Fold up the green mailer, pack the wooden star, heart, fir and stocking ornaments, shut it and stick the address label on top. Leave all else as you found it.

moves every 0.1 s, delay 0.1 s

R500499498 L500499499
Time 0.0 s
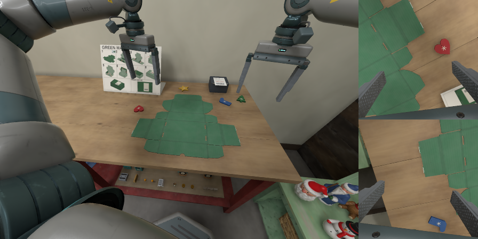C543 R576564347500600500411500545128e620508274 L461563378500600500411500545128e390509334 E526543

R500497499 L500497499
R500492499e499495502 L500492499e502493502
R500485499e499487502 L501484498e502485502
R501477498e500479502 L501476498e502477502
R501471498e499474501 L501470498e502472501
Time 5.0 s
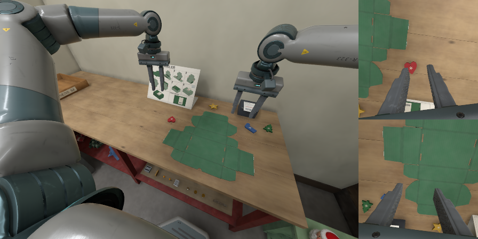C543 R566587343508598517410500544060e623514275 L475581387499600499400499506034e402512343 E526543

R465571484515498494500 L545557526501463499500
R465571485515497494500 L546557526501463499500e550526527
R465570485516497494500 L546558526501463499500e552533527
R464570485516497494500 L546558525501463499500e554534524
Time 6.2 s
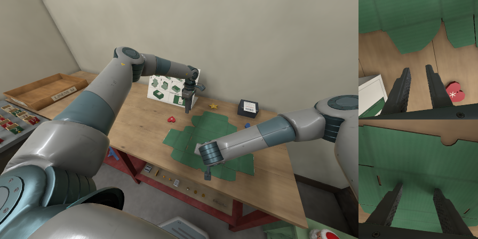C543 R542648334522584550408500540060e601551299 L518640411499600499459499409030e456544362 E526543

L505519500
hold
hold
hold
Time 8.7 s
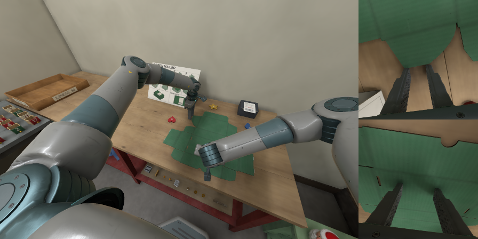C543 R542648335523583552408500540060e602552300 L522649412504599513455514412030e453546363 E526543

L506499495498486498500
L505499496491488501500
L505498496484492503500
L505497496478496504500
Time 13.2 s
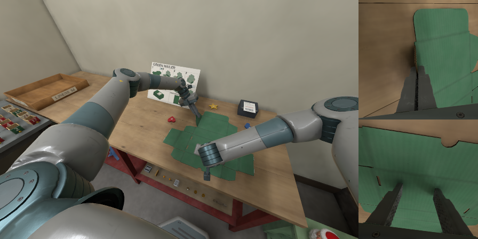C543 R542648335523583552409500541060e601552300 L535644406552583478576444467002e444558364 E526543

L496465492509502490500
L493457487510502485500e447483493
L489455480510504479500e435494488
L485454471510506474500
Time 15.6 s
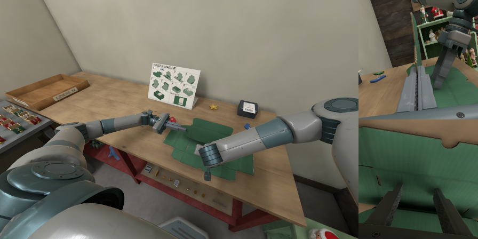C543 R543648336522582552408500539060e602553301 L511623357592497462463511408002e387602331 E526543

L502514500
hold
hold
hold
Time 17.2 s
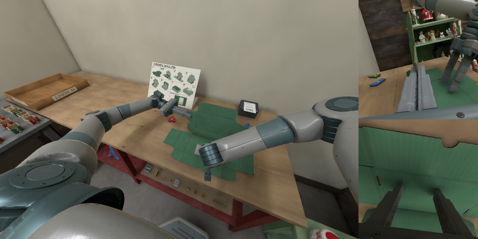C543 R543648335522583552408500540060e602552299 L519613374587500451451500413002e405598344 E526543

L502499504494495503500
hold
hold
hold
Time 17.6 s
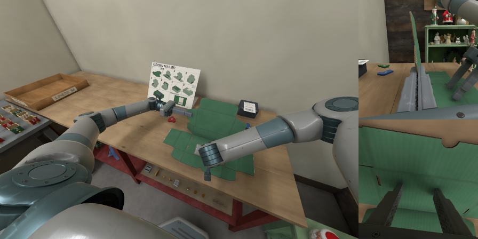C543 R542648335522583552408500540060e602552299 L520613376592500461461486409002e400597342 E526543

R498510495497499502500 L501498499500500500540
R496506492495499502500 L498498501500500500540
R494502489494499503500 L486498506499500501540e497495501
R492499487494499503500 L472498512498501501536e494491500
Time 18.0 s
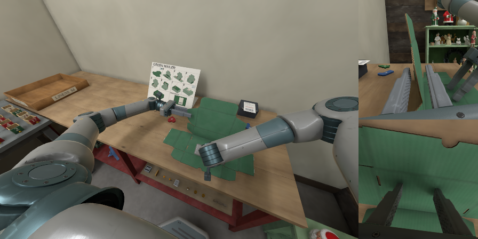C543 R542648335522583551408500540060e602552299 L519612376592500461462486409042e400597342 E526543

R491495486494500503500 L463497516498501501500e492489500
R492491488495500502500 L464499514501501501500
R493487490496500502500 L472503501515501501500
R493487490496500502500 L481507487532503500500
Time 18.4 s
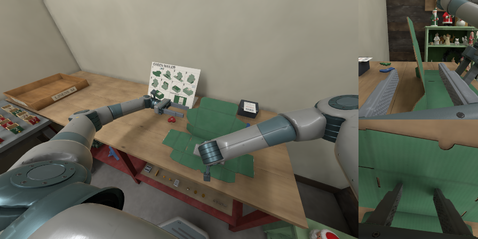C543 R539647330519587545408500539060e602550298 L509612381592500461461484409078e397593341 E526543

R492491487495500502500 L487510476546504500500
R489494483494500503500 L490511472552506500500
R487496481493500503500 L494511472553507501500
R487497481492500503500 L500509473553510502500
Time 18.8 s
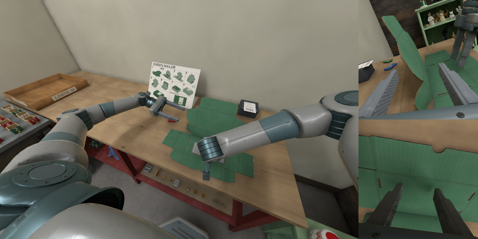C543 R536643326517590540408500539060e602547298 L504615374590520462457529415078e386588336 E526543

R487498481492500503500 L511506474552514503500e491484499
R487498481492500504500 L520504475550518504500e503485508
R487498480492500504500 L527503475549521506500
R487498481492500504500 L529502476549522506500
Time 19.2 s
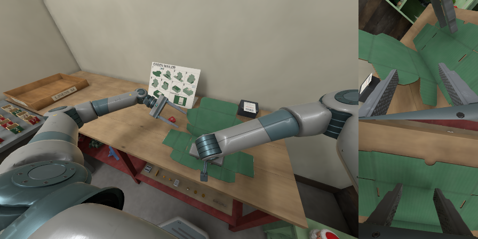C543 R532643320514594532408500539060e601547299 L507618366584544467445569452078e385583337 E526543

R488501482491500504500 L530501477549522507500
R490504483490500504500e501502500 L529500479550521506500
R492506484489500505500e505505498 L530500480550521506500
R493506485488500505500e505506498 L531502481547520506500
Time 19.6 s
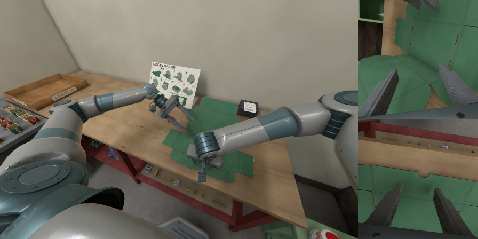C543 R528643315509597522408500540060e601548299 L517619359572565478435575509078e390580342 E526543

R494506485488500505500e507511497 L539517485534514504500
R493506485488500505500e508513497 L547534489519508503500
R493507485488500505500e508515497 L550550493507503501500
R493506486489500505500e505511498 L547554494
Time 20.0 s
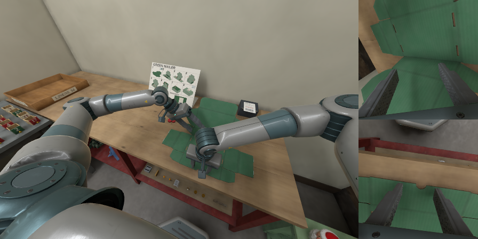C543 R525645310504600509408500539060e603551298 L529625355567574493436562545078e403585348 E526543

R495504490e504509499 L532547496
R497502493496500502500e502505499 L517536496
L506527498
L501522499
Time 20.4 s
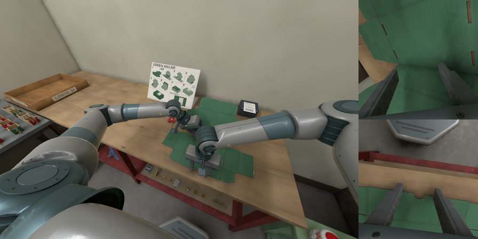C543 R524647307500600500408500539060e603554298 L539641353567574493436562546078e410593348 E526543

L500515499
hold
hold
hold
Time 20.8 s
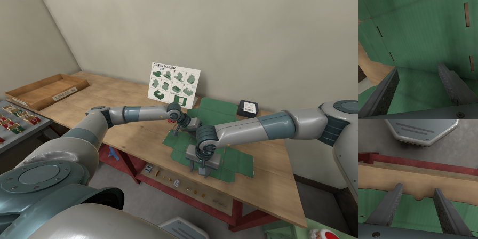C543 R524647308500600500408500539060e604554299 L540642354567574494436562546076e411594349 E526543

hold
hold
R498499497
R495501495500501500500
R495507496
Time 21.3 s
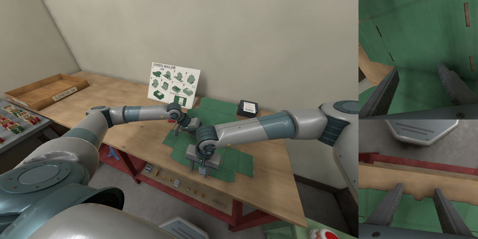C543 R523647308500600500408500540060e603554299 L540642354567574494436561546076e411594349 E526543

R498513499500499500500
R503512505500496500500
R506507509500495500500
R505502508500496500500
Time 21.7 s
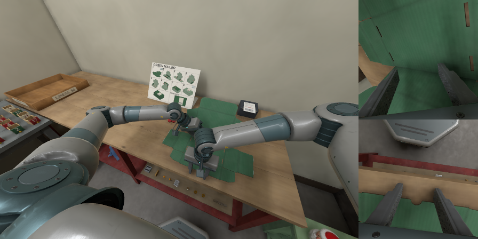C543 R523650307500600500408500539060e603556299 L540642354567574494436561546076e411594349 E526543

R504501506500498499500
R503499505499499495500
R503498506498499491500
R503498507498502490500
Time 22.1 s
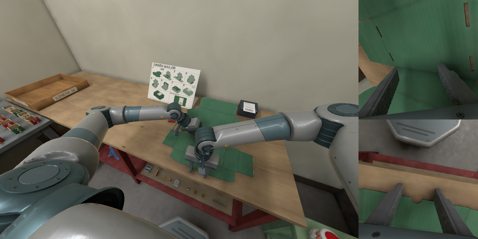C543 R523650309502600498407502536060e601555301 L540642355567574494436561546076e411594349 E526543

R503499508499505493500
R503500507501508497500
R503500506503508501500
R503499505508507507500
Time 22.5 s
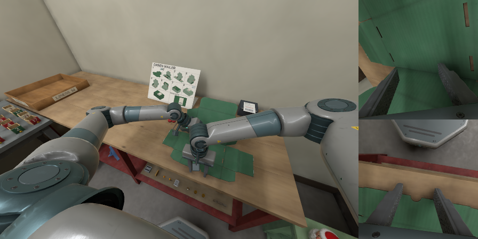C543 R523650309508600495409509540060e598555302 L540642355567574494436561546076e411594349 E526543

R503497506512504512500
R504494508513500509500
R505491509513497503500
R505487511513498494500
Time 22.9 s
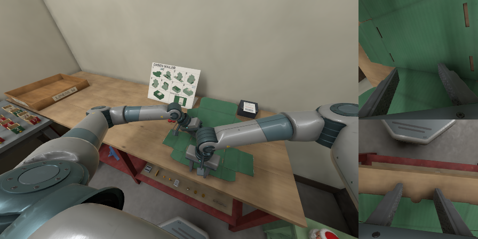C543 R523649310497600505409495542060e605555298 L540642355567574494436561546076e411594349 E526543

R506483513515500488500
R506482514517501487500
R507483514518500488500
R509484517514500492500e485481505
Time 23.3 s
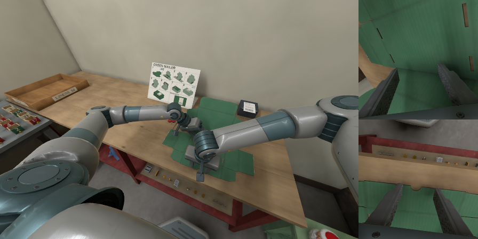C543 R525644313508597521409499540060e598548301 L540642354567574494436562546076e411594349 E526543

R509486518509500495500e495483501
R507490514e500488499
R504495508502500499500e502493499
R502498503
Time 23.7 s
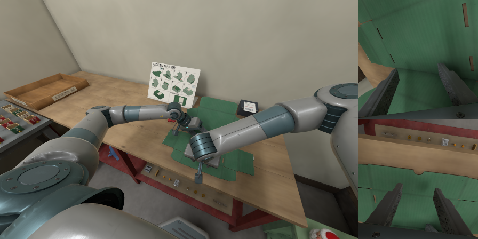C543 R528639319514594531408500540060e597543301 L540641354567574494436561546076e411593349 E526543

hold
hold
R490517478482499507500
R481531460467498514500
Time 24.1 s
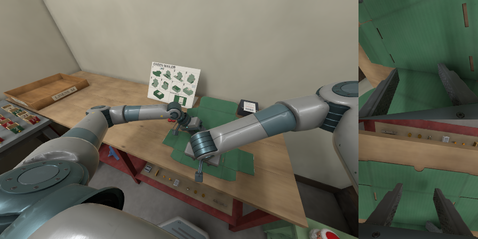C543 R528639319514594531408500540060e597543301 L540641354567574494436561546076e411593349 E526543

R480535462468498514500
R487527477
R494516490492499505500
hold
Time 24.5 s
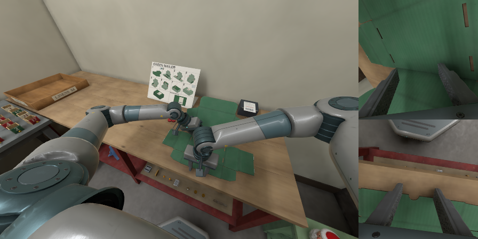C543 R522649308501600502408500538060e601554300 L540641354567574494436561546076e410593349 E526543

hold
hold
hold
R502503504500505500500
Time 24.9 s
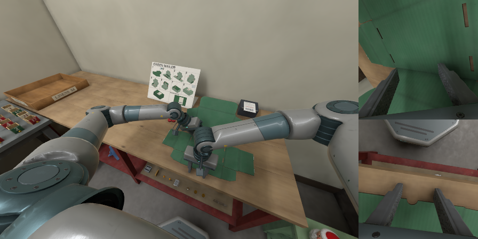C543 R522649308500600500407500538060e602555300 L540641354567574494436561546076e411593349 E526543

R504502509500509500500
R504502510
R504501509501505501500
R503499506504503505500
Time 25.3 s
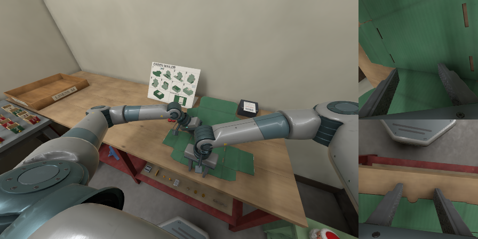C543 R522649310499600499410500544059e602555300 L540641355567574494436561546076e411593349 E526543

R503497506506502509500
R504497507506499510500
R505498508505496507500
R505500508504495504500
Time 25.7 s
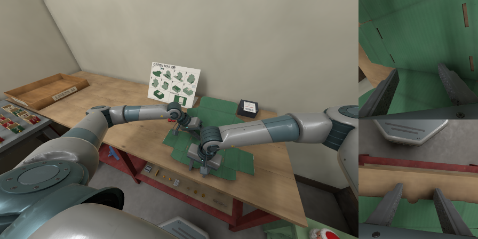C543 R522648310490599503410490542060e609557296 L540641355567574494436561547076e411594350 E526543

hold
hold
hold
hold
R504501505502496499500
